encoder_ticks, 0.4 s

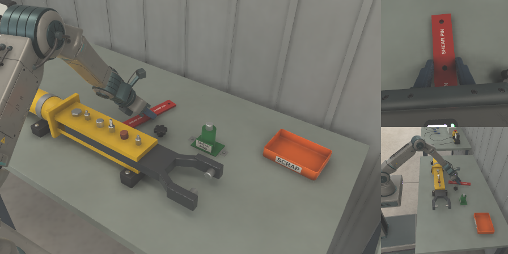R joints -16 51 -2 92 -85 17 -69, 738 102 18, 61 -17 -77, -28 -96 -1, 40. Torso joints 492. Base. Camera -62 -509 764, 68 38 -63, 51 -86 3
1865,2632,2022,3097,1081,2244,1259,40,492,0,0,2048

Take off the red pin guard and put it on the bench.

1864,2636,2022,3095,1083,2245,1259,30,492,0,0,2048
